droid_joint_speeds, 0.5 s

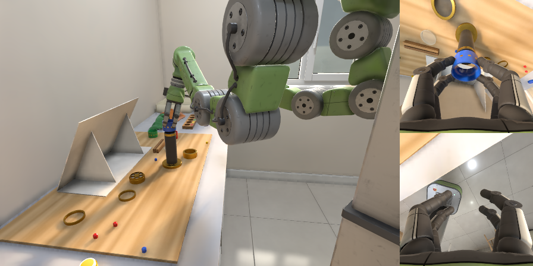R joints 0 -24 88 51 66 -154 138, 473 -195 949, 0 0 -100, 31 -95 0, 52, tips 18 -34 146, 18 34 147, -18 34 147, -18 -34 147. L joints -17 15 58 47 95 156 92, 591 113 1003, 13 24 -96, -87 49 0, 39, tips 19 27 146, 18 -28 146, -18 -28 146, -18 27 146. Torso joints 712. Base. Camera -160 513 1260, 76 -56 -34, -60 -80 -2

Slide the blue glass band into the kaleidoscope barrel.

[0.00, 0.00, -0.03, 0.02, -0.01, 0.02, -0.01, 0.59, 0.000, 0.000, 0.000, 0.000, 0.000, 0.000, 0.000, 0.000, 0.000, 0.000, 0.000, 0.000, 0.00, -0.04, -0.23, 0.16, 0.24, -0.27, 0.27, 0.81, 0.000, 0.000, 0.000, 0.000, 0.000, 0.000, 0.000, 0.000, 0.000, 0.000, 0.000, 0.000, 0.006, 0.000, 0.000, 0.000]
